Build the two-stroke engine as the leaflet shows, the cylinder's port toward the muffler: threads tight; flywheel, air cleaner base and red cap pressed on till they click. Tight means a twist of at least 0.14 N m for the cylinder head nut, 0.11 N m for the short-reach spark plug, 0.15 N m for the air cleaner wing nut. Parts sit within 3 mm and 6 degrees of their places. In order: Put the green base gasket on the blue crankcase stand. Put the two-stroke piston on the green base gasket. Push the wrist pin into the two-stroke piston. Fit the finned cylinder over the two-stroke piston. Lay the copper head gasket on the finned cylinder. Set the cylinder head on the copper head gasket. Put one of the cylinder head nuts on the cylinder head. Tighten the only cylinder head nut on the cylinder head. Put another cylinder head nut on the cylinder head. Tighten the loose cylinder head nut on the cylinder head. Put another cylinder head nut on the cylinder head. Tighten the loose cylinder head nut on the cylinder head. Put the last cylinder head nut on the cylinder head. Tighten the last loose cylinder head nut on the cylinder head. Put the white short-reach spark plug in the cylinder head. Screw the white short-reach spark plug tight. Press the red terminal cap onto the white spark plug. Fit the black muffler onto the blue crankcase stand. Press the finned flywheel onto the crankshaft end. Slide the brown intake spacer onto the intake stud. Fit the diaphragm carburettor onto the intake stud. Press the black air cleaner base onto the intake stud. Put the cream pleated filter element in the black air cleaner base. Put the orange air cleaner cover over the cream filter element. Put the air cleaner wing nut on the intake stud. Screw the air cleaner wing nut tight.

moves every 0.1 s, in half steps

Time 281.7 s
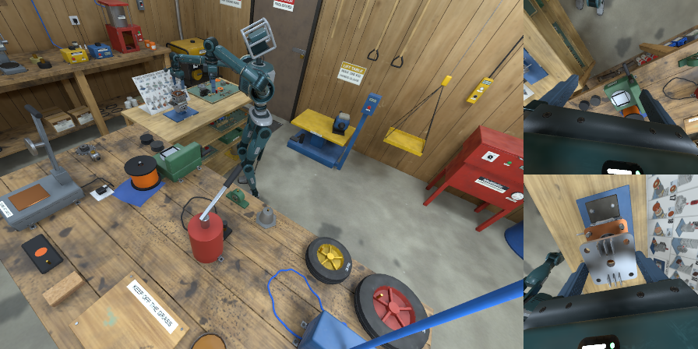C544 R361703682500600500418500558084e418662729 L449641557500600500525500403110e515620543

hold
hold
hold
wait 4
R501498498
R497500495
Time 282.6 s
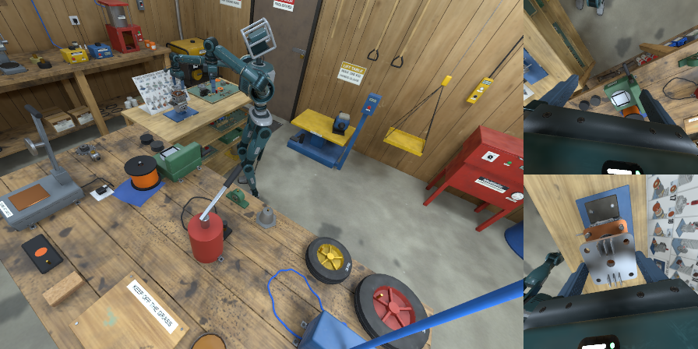C544 R361704682500600500418500558084e418662729 L449641557500600500525500403110e515620543

R494502492
R495502490
R495502490
R494502492
R494502492500502500500
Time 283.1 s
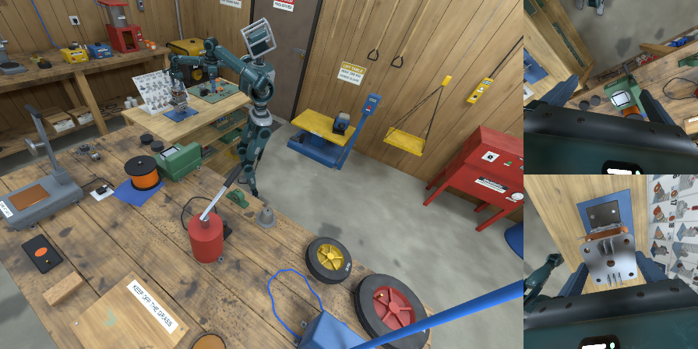C544 R359705679500600500418500558084e418661725 L449641557500600500525500403110e515620543

R497502491
R497504495
R499506497
R500508500
R500508500
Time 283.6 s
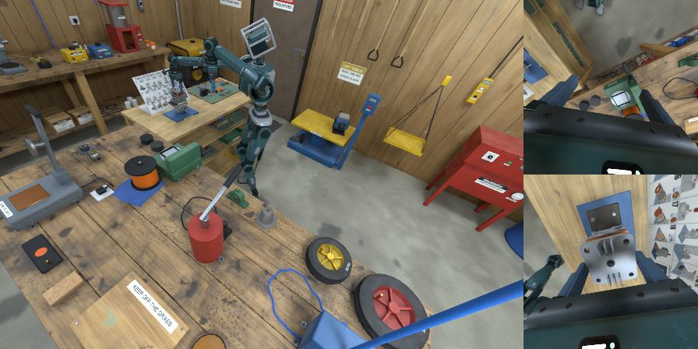C544 R359707678500600500419500558084e418662724 L449641557500600500525500403110e515620543

R500508500
R500508500
R502506501
R502506501
hold
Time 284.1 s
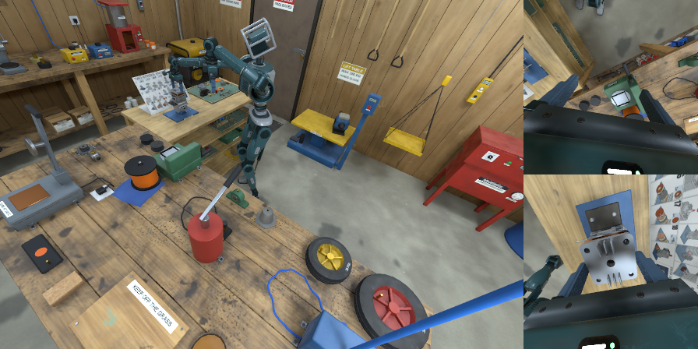C544 R359709678500600500419500559084e418663724 L449641557500600500525500403110e515620543

R500500500
hold
hold
R500506500
R500514500
R500516500
